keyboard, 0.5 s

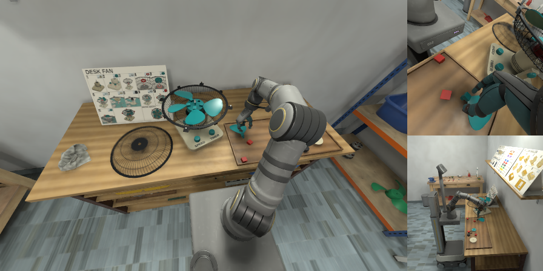R 214 529 449, 37 92 -13, -92 35 -18, 18, tips 13 18 105, 13 61 106, 5 37 62. Base. Head -9 53. Camera 607, 0 79 61, 100 0 0

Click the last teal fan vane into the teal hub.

> a7 f30 s5 e1
